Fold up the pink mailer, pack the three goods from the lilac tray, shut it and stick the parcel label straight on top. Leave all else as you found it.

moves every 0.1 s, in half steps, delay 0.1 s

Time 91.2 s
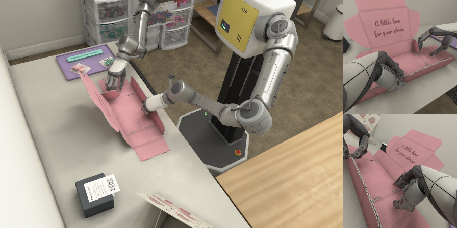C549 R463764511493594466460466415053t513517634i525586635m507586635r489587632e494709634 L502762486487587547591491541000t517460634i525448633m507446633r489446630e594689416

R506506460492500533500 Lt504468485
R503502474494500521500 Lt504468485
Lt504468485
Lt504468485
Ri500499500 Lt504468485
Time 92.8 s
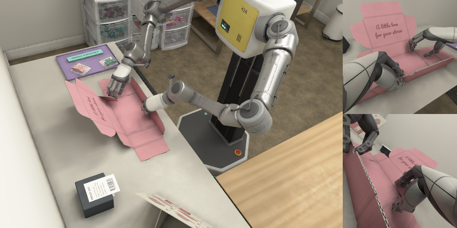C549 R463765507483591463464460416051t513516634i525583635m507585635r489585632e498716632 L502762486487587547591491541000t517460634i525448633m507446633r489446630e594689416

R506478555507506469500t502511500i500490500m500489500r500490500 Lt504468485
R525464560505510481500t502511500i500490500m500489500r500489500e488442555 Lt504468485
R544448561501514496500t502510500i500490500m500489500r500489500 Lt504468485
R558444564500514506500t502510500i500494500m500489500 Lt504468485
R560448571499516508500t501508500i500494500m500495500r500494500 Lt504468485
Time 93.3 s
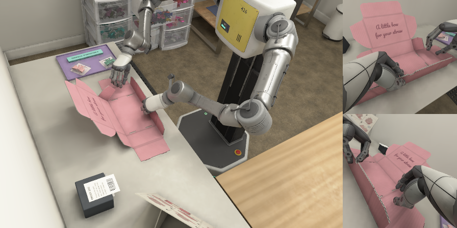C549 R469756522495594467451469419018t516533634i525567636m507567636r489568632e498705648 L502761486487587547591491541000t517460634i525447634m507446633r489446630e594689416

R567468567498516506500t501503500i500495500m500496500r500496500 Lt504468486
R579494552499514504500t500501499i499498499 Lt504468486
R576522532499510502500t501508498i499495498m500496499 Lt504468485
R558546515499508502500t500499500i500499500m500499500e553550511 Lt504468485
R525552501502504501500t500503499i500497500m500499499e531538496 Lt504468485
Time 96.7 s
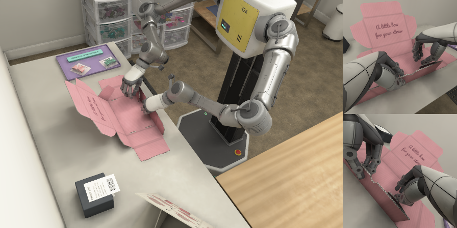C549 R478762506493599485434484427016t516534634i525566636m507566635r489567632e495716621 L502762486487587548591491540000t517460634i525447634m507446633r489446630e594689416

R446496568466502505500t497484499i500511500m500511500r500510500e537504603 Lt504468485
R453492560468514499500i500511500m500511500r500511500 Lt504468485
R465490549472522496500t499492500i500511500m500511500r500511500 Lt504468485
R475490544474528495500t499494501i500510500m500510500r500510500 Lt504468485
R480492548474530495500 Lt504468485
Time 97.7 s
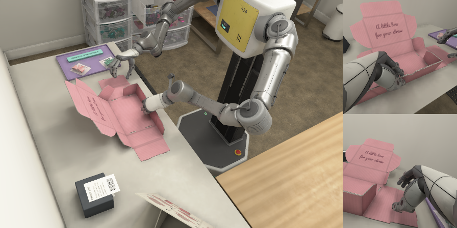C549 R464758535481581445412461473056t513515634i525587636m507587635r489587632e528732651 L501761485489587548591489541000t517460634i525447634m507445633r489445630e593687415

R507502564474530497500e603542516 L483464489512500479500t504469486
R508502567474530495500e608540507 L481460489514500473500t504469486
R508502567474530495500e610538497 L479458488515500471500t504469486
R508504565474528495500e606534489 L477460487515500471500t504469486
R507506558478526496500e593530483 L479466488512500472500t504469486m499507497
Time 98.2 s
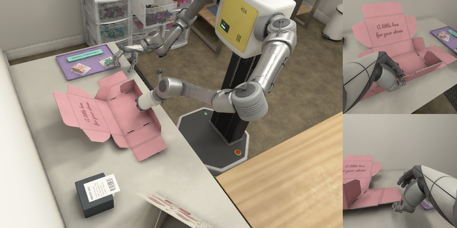C549 R465758552469568434407463506056t513515634i525587636m507587635r489587632e556742654 L496751483508581559585464537000t517460634i525447634m507445633r489445630e581663417

R504504536486518497500 L489478494506500483500t504469486
L499490497t504469485
R502498501 L503500499501500498500t504469485m499507496
Lt504469485
Lt504469485
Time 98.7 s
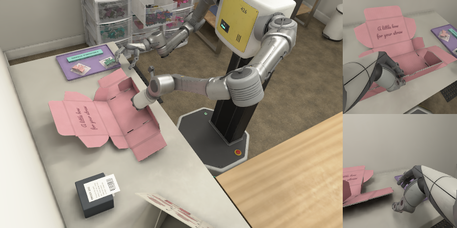C549 R465759556464565433408465516056t513515634i525587636m507587635r489587632e563744652 L495748482514578561583457536000t517460634i525447634m506445633r489445630e577656419

Lt504469486
Lt504469486
R503498499 Lt504469486
R503498497 Lt504469486
Lt503469486
Lt503469486
R502498501 Lt503469486
Lt503469486r500504498
R490502492499500502500 Lt503469486
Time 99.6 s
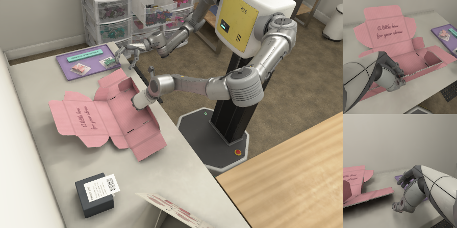C549 R466759556464565433408465516056t513515634i525587636m507587635r489587632e564744652 L495748482514578561583457536000t517460634i525447634m506445633r489445630e577656419

R468510476499502504500 Lt503469486
R452516463497502503500 Lt503469486r500503499
R449518460497504503500e466522441 Lt503469486
R460508469497506503500 L508508503496500505500t503469486
R485494484492506504500 L518522509490500516500t503469486
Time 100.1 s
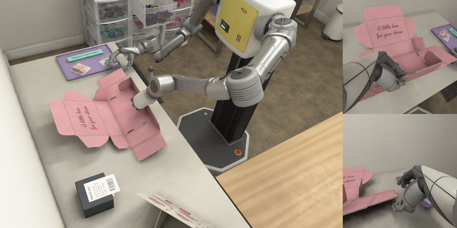C549 R455762548461562432409463518056t513515634i525587636m507587635r489587632e558749640 L495748482514578561583457536000t517460634i525447634m506445633r489445630e578657418

R501484496489506502500 L528534512487500525500t503469486r500504498
R509480499489508500500 L531538515485500529500t503469486
R507480498489508500500t500501500 L529538515485500531500t503469486
R505482498489508500500 L526540516487500531500t503469486e552600498
R503484499493506502500 L523540513490498522500t503469486
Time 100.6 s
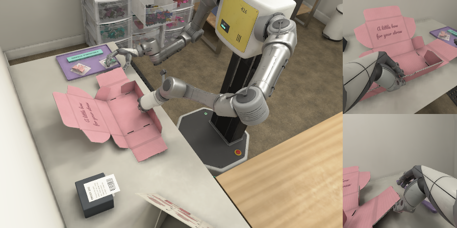C549 R455758547456555429411465527056t513514634i525587636m507587635r489587632e563752633 L500757484494587549590483540000t517460634i525447634m506445633r489445630e591681415

R503486499 L514536507496500511500t503469486
R505486491496502501500t500502500 L505528504t503469485
R511480476492504499500 L503520503501500498500t503469486r500502499
R514478462489506500500 Lt504468485m500506498r500501500
R515478459491506501500e513512454 L502518501t504468485
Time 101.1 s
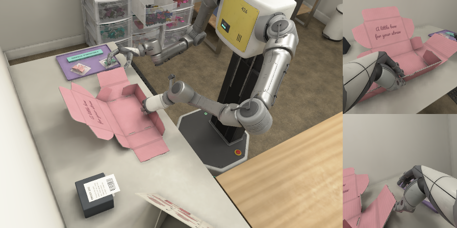C549 R457753543453551428412466533055t513516634i525587636m507587635r489587632e566754626 L502762486486588546591492541000t517460634i525447634m506446633r489446630e594688416

R512482468494504500500 Lt504468485
R505492485496502501500 Lt504468485
Lt504468485
R500500500 Lt504468485
Rt500499500 Lt504468485
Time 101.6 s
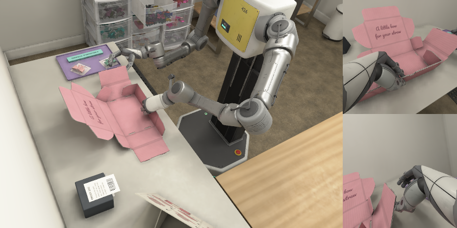C549 R458750538451547427413467536054t513516634i525587636m507587635r489587632e568755622 L502762485487587547591492541000t517460634i525447634m506446633r489445630e594688416

Lt504468485
Lt504468485
R497500501t500498500 Lt504468485
Lt504468485
Lt504468485
Lt504468485
Lt504468485
R499500497499498497500t500498500i500502500m500501500r500502500 Lt504468485
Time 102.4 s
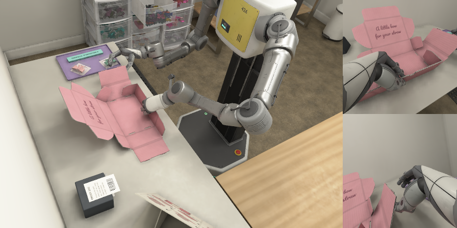C549 R458750538451547427413467536056t513515634i525587636m507587635r489587632e568755622 L502762485487587547591492541000t517460634i525447634m506446633r489445630e594688416

R490496492496490488500t499494500i500505500m500505500r500506500 Lt504468485
R479492486492482480500t498489500i499508500m500508500r500509500 Lt504468485
R475490482492478476500t498486499i499510500m500510500r500510500 Lt504468485
R475494480492476474500t498484499i500511500m500511500r500510500 Lt504468485
R477496477491476473500t498484498i500511500m500511500r500510500 Lt504468485
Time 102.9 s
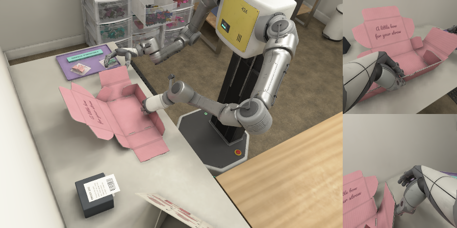C549 R455749535469549418405482526078t511502634i525597636m507597635r489598632e549749633 L502762485487587547591492541000t517460634i525447634m506446633r489445630e594688416

R477500475491476473500t498483497i500510500m500511500r500511499 Lt504468485
R476502472492476474500t498484495i500509499m500511500r500510499 Lt504468485
R474504471492476474500t498485494i500509497m500511498r500511498 Lt504468485
R474510467491476473500t499487493i500510495m500510496r500511496 Lt504468485
R476512461491476473500t499491493i500509495m500508495r500509496 Lt504468485
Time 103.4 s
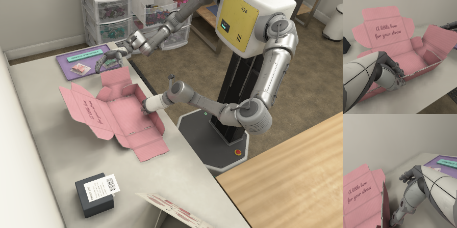C549 R449750527500545411400507504104t507478628i525613634m507615634r489615630e525736641 L502762485487587547591492541000t517460634i525447634m506446633r489445630e594688416

R480514461492478474500t500496496 Lt504468485
R486516461492478474500t500498497 Lt504468485
R491516461492476474500t500495497 Lt504468485
R492514463492478474500t499495497 Lt504468485
R495512468493482478500 Lt504468485
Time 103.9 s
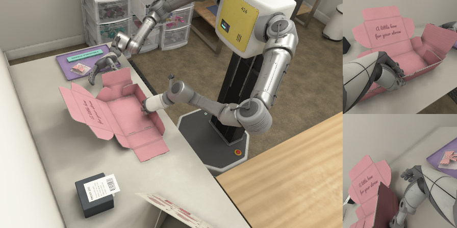C549 R446754516530533410407530480104t508480627i525621630m507621630r489622627e501716639 L502762485487587547591492541000t517460634i525447634m506446633r489445630e594688416

R501512468495484483500t499494498e414396462 Lt504468485
R501512473497484484500t499494498e406372443 Lt504468485
R491506490500492489500t499495498e429392449 Lt504468485
R489502502t500497499e467446473 Lt504468485
R501502503503500499500t500498499e491486490 Lt504468485
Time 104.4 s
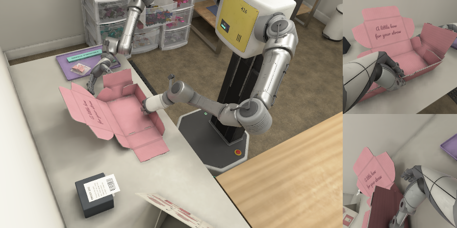C549 R445756510544523413414540468104t507478627i525621630m507621630r489622627e483691629 L501762485487587547591492541000t517460634i525447634m506446633r489445630e594688416

R504502501e498500495 Lt504468485
Rt500499500e499504496 Lt504468485
Rt500499500 Lt504468485
Rt500501500 Lt504468485
Rt500502501 Lt504468485
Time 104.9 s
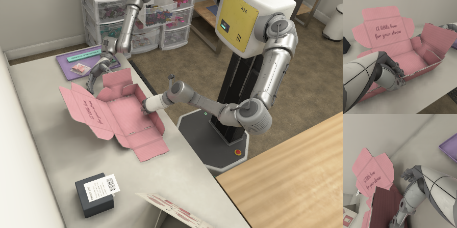C549 R445756511544524413415541468104t507478627i525621630m507621630r489622627e483691629 L502762485487587547591492541000t517460634i525447634m506446633r489445630e594688416

Rt500503501 Lt504468485
Rt500503501 Lt504468485
R503500497 Lt504468485
Rt500502501 Lt504468485
Rt500502501 Lt504468485
Lt504468485
Lt504468485
Re499502496 Lt504468485
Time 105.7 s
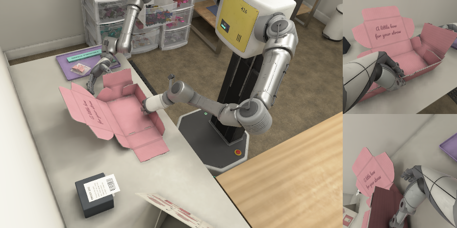C549 R446756510544524414415541468104t508481628i525621630m507621630r489622627e484692629 L502762485487587547591492541000t517460634i525447634m506446633r489445630e594688416

Re503510499 Lt504468485
Re506518500 Lt504468485
Rt500501500e508520501 Lt504468485
Re508518501 Lt504468485
Re508518501 Lt504468485
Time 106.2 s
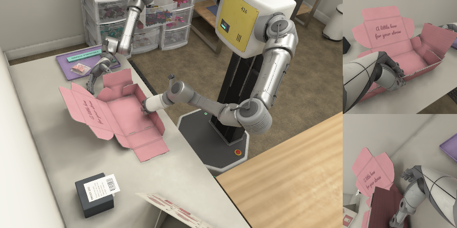C549 R446756511544524414415541468104t508482628i525621630m507621630r489622627e485695630 L502762485487587547591492541000t517460634i525447634m506446633r489445630e594688416

Re509522499 Lt504468485
Re508522496 Lt504468485
Re509520499 Lt504468485
Re508520496 Lt504468485
Re508518496 Lt504468485
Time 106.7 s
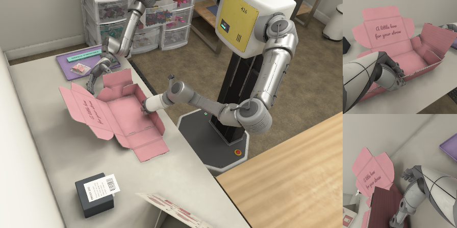C549 R446756510544524414415541468104t508482628i525621630m507621630r489622627e488700631 L502762485487587547591492541000t517460634i525447634m506446633r489445630e594688416

Lt504468485
Lt504468485
Rt500499500 Lt504468485
Lt504468485
R501500498500500500500 Lt504468485
R502502490497490497500 L498518499t504468485
R502504477493476491500 L494520498t504468485
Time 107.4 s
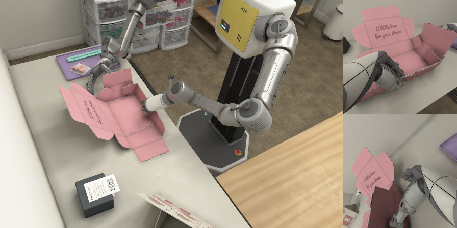C549 R446756510545524414415541467104t508481628i525621630m507621630r489622627e487700629 L502762485487587547591492541000t517460634i525447634m506446633r489445630e594688416

R501504468491470488500 L489520494t504468485
R500506466491468488500e477494411 L488520493t504468485
R503506469491468488500 L489520494t504468485
R508504471491468488500 Lt504468485r500501500
R523494483498478493500t500501501 Lt504468486
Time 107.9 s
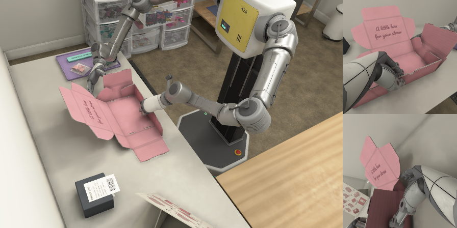C549 R448757503569510429433545441104t508481628i525621630m507621630r489622627e482699606 L499762484487587547591491541000t517460634i525447634m506447633r489447630e592687416

R542486500508494503500 Lt504468486
R550480514511506510500 Lt504468485r500501500
R550478516510510512500t500501500 Lt504468485
R535484510508508507500 Lt504468485
R516494504503504503500 Lt504468485r500502499
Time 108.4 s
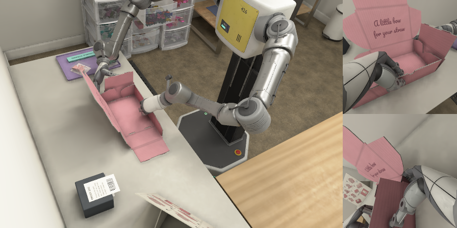C549 R458754504570518431432546443104t508482629i525621630m507622630r489625626e481692619 L499762484487587547591491541000t517460634i525447634m506447633r489447630e592687416

Rm499499501r500496501 Lt504468485
Rr500495501 Lt504468486
Rt500503501m500495504r500494501 Lt504468485
Rm500486503 Lt504468485
Rm501484502 Lt504468485
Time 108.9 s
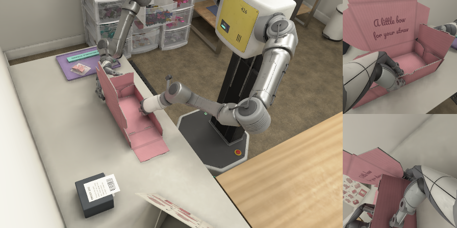C549 R459753505569519430431546444104t508482629i525621630m506620632r489624625e481692620 L499762484487587547591491541000t517460634i525447634m506447633r489448630e592687416

Rm500488501 Lt504468485
Rt501502501m500492501r499497502 Lt504468485
Rt502502501m499493501 Lt504468485
Rt502502501r499498501 Lt504468485
Rt502501500 Lt504468485
Lt504468485
Lt504468485
Lt504468485
Lt504468485
Lt504468485
Lt504468485
R505496493505508498500 Lt504468485
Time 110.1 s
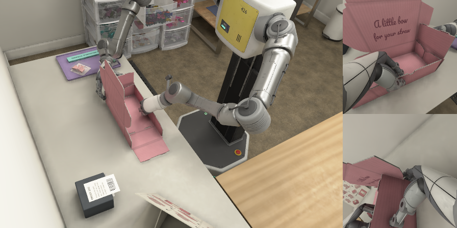C549 R459753504569519430431545444104t508484629i525621630m506615633r488622626e481692620 L499762484487587547591491541000t517460634i525447634m506447633r489448630e592687416

R505494485512520496500e495482507 L502520501t504468485
R509494482513528498500e499486515 L504520501t504468485
R512498483513528505500 L505520504t504468486
R517504483511526510500 Lt504468486
R521506484509526516500m499497500 Lt504468485
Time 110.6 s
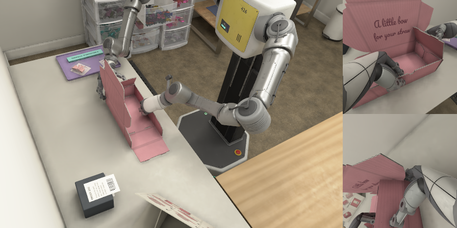C549 R460753501552529420419548465104t508483628i525621630m506611633r488621626e483693626 L499762484487587547591491541000t517460634i525447634m506447633r489448630e593687416

R522510487507524522500e548590521 Lt504468485
R521514489503520527500 Lt504468485
R517518493501514528500 Lt504468485
R517520495496510528500r500497501 Lt504468485
R514518497496508522500 Lt504468485
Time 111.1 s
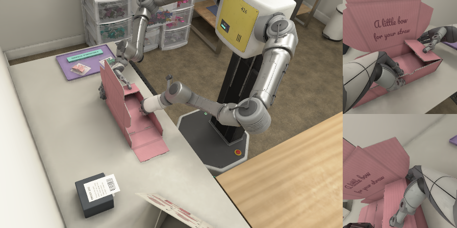C549 R462756499533540415407530478104t508484629i525622629m506611633r488621626e496714630 L499762484487587547591491541000t517460634i525447634m506447633r489447630e593687416

Lt504468486
Ri500498501r500499500 Lt504468485
Lt504468485
Rt500498500i501499501m500507500r500502499 Lt504468485
R497508501505510498500t500501502 Lt504468486
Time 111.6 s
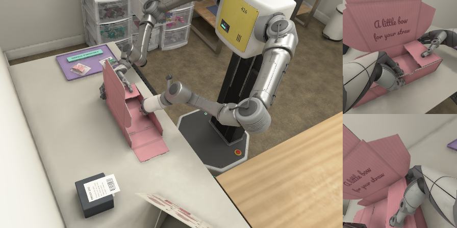C549 R463757498528541413405523480104t508484629i524623629m507612633r489621626e499719630 L499762484487587547591491541000t517460634i525447634m506447633r489447630e593687416

R488510504510524497500t500503502r500502500 Lt504468486
R480510508514532497500t501505503i500499500r500502500 Lt504468485
R478512509517534495500t501507503e501510479 Lt504468485
R485510507519534500500t501506503e499508474 Lt504468485
R495508507523532508500t501506503e501514468 Lt504468485
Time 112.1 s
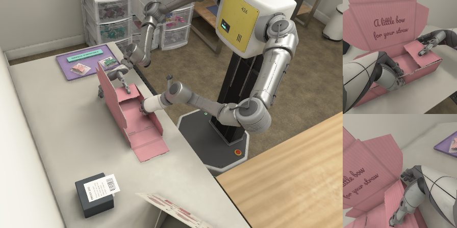C549 R459759500510549413404527505104t508485631i525621630m507619633r489624626e500721626 L500762484487587547591492541000t517460634i525447634m506447633r489447630e593687416

R504508506525530513500t500501500e504518461 Lt504468485
R507508505527528514500t500497497 Lt504468485
R508508503525528513500t500500499 Lt504468485
R508508503525528513500t500504502 Lt504468485
R509512503528524517500t500505503e504516442 Lt504468485
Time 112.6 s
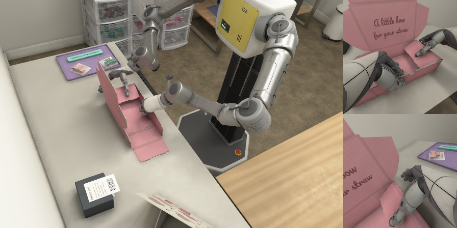C549 R459760503482566427407512534104t508483630i525622629m507619633r489624626e501725616 L500762484487587547591492541000t517460634i525447634m506447633r489447630e593687416

R512516502531520520500t501506503e503512444 Lt504468485
R510516502530516524500t501508503e505512444 Lt504468485
R512518502530514524500t501507502e509512446 Lt504468485
R511518504530514524500t500512503i500494502m500495501r500497501e509510446 Lt504468485
R509516503530514524500t500525503i500487504m500491501r500495502 Lt504468485
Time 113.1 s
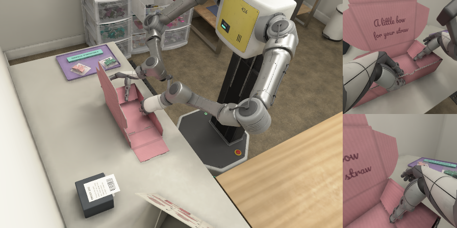C549 R461763505458576451414484549104t509492633i525621630m507618633r489624626e503728602 L500762484487587547591492541000t517460634i525447634m506447633r489447630e593687416

R506514502524510517500t501539502i499480505m500487501r500494502 Lt504468485
R502510501t500535500i499483503r500495502 Lt504468485
Rt500529496i499483504m500489502r500496501 Lt504468485
Rt500523492i500483504m500486501 Lt504468485
R496502505t500521492i500486502m500487500r500498501 Lt504469485
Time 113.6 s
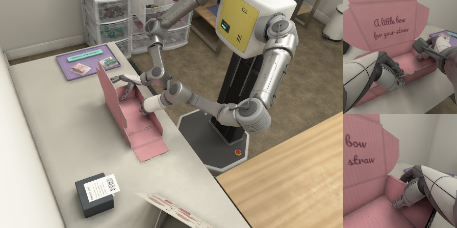C549 R462765505449577463419470550051t515528635i524592637m507598635r489615628e504729597 L499762485487587547591492540000t517460634i525447634m506447633r489447630e592687416

Rt502530487i500477495m500478497 Lt504469485
R494502506t502526489 Lt504469485r500502499
R494502506t503530488i499481494m500481498r500499501 Lt504469485
Rt502526490r500499501 Lt504469485
Rt501524491i499482496m500492500r500498501 Lt504469485
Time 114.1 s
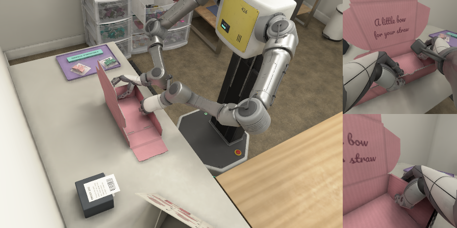C549 R462766505448577463419470551018t517541630i524577635m507572633r489614630e504730597 L499762485487587547591492540000t517460633i525447634m506446633r489447630e592687416

Rt501521491i499481495m500494499r500497501 Lt504469485
Rt500518492i499481494m500495499r500491502 Lt504469485
R499500502t500518492m500496499 Lt504469485
Rt500519491i500481494r500494501 Lt504469485
Rt500520491i500480494m500497499r500496500 Lt504469485
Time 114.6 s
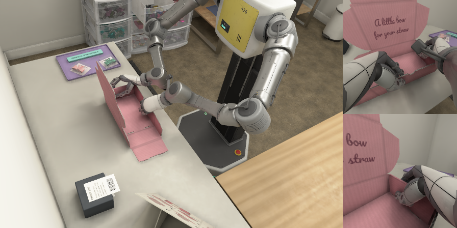C549 R462766505448577463419470551007t518546630i523574634m507565632r489605632e504730597 L499762485487587547591492540000t517460633i525447634m506446633r489447630e592687416

Rt499520491r500496500 Lt504469485
Rt499520491m499496499r500496500 Lt504469485
Rt499520490r500496500 Lt504469485
Rt499521490i498479494r500496500 Lt504469485
Rt499521490r500496500 Lt504469485
Rt499521490r500496500 Lt504469485
Rt499519491i499481494m500496498r500496500 Lt504469485
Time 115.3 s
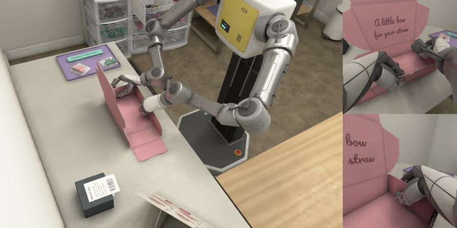C549 R462766505448577463419470551006t518546630i523574635m506564632r489595632e504730597 L499762485487587547591492540000t517460633i525447634m506446633r489447630e592687416

Rt499509497i500491498m500498500r500499500 Lt504469485
Rt500499500i501500500m500501500r500503500 Lt504469485
Ri500501500r500504500 Lt504469485
Rm500501500r500504500 Lt504469485
Rt500500499i500501500m500501500 Lt504469486
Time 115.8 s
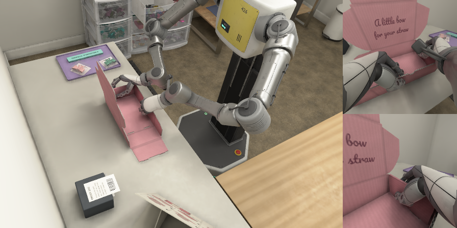C549 R462766505448577463419470551010t518544631i523576635m506565632r489598632e504729597 L499762485487587547591492540000t517460633i525447634m506446633r489447630e592687416

Rt500499500i500501500m500502500r500503500 Lt504469486
Rt499492501i500506500m500507501r500506500 Lt504469485
Rt496480503i501511500m500512502r500509500 Lt504469485
Rt495471503i501512500m501515502r500511499 Lt504469485
Rt496479502i501509500m501514502r500510498 Lt504469485
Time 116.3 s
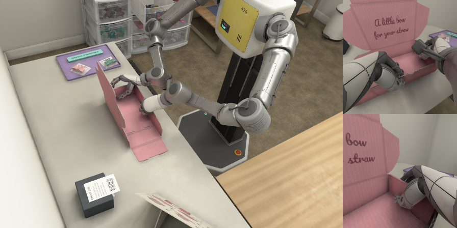C549 R462766506448577463419470551047t514520634i524588635m506580634r489610632e504729597 L499762485487587547591492540000t517460633i525447634m506446633r489447630e592687416

Rt498490501r500506499 Lt504469485
Ri500501500r500501500 Lt504469485
Ri500498500m500502500 Lt504469486
Ri500497500r500497500 Lt504469486
R499492504505490504500i500497500r500497500 Lt504469485
R500482506512478507500i500498500r500497500 Lt504469485
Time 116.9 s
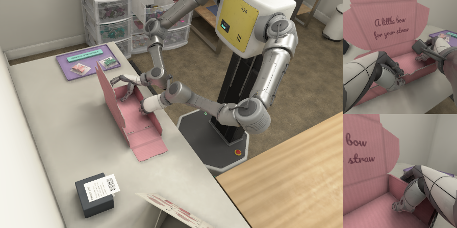C549 R462765506448577463418468548056t513515634i524588635m507587635r489611631e504729598 L499762485487587547591492540000t517460633i525447634m506446633r489447630e592687416

R501476509516470508500r500498500 Lt504469485
R500476511516468508500r500498500e464462540 Lt504469486
R501478509517472512500r500497500e468462531 Lt504469486
R501480503518476519500e476472515 Lt504469485
R505486498519480524500r500497500e483480500 Lt504469485
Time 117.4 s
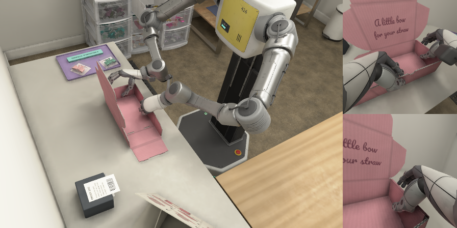C549 R462759508449577462414453520055t513515634i524587635m507587635r489607631e496720606 L499762485487587547591492540000t517460633i525447634m506446633r489447630e592687416

R506488496520484526500r500497500e486482493 Lt504469485
R501490492520482520500r500497500 Lt504469485
R498494489523476508500r500497500 Lt504469486
R497500490522478499500r500497500 Lt504469486
R498506495515486495500 Lt504469485
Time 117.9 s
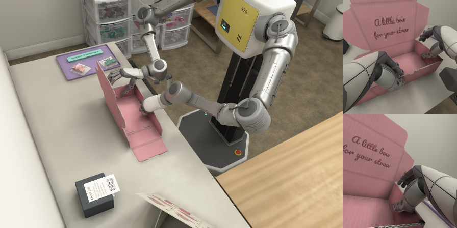C549 R462758506445577467420440493055t513515634i524587635m507587635r489603631e491714607 L499762485487587547591492540000t517460633i525447634m506446633r489447630e592687416

R495512496510492491500r500498500 Lt504469485
R494516498507496488500r500497500 Lt504469485
R496516499503498491500 Lt504469485
R496518501t500501499m500499500r500497500 Lt504469485r500502499
R494516500504500495500t500505499i500494500m500498500r500495500 Lt504469485
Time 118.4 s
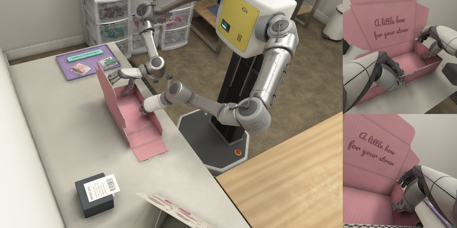C549 R462759505451581468418445488057t513516634i525591635m507587635r489599631e490712607 L499762485487587547591492541000t517460633i525447634m506446633r489446630e592687416

Rt500506499r500492500 Lt504469485
Rt500505500r500490500 Lt504469485
Rt500503500r500490500 Lt504469485
Rt499501500r500491500 Lt503472488i496512494m499505497
R497504501500500500500t499500500r500496500 L503516499t501487496i498506498m500502499r500501500
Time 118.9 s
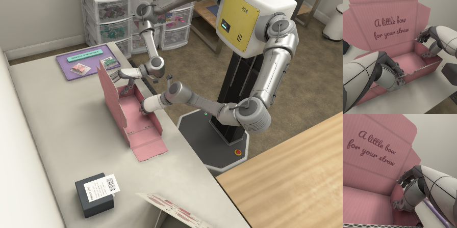C549 R462759505451581469417445487052t514520634i525591635m507585635r489585631e490712607 L499762485487587547591492541000t517460633i525447634m506446633r489446630e592687416

R500488500499502504500t499497500i500495501m500502500r500501500e495494496 L503510499t500501500i501500500m501500500r500499500
R504464499499502504500t499495500i500497501r500505500e491486497 L504502499i501500500m500499500
R508442501499500502500t499496500m500502500e487478502 L504492499i500499499m500499500r500499500
R513434505i500501500e486476503 L506488502t500499499m500499500r500499500
R515442505m500501500e489480500 Lt500501499i500498500m500498500r500498500
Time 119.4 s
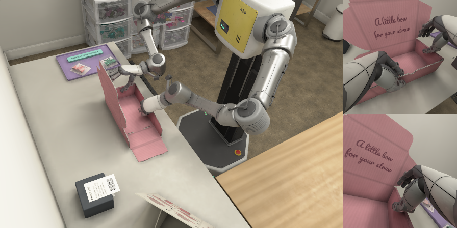C549 R463749505448580468419443488056t513515634i525587636m507587635r489588631e487709608 L500761484488587547591491541002t516462634i526445634m507444633r489445630e593686416

R510462502e492486497 Lt499505500i501493501m500492501r500493500
Lt499509500i502486501m500487501r500487501
R500498500 L500500500t499507501i499488501r500490501
Lt500503501m500494501r500492501
Lt500499501
